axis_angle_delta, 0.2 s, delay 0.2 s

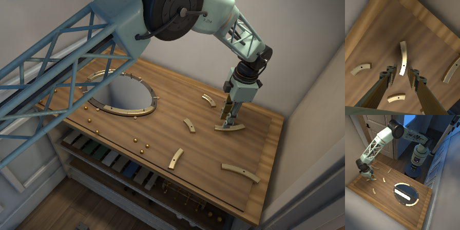R 917 -414 80, -1 1 -100, -86 -52 0, 41. Base. Camera 168 -455 817, 63 25 -73, 47 -88 10

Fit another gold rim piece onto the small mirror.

position: 0.0 -1.1 -1.4; rotation: -0.69 -0.32 -0.65 1.0
base: 0.0 0.0 0.0
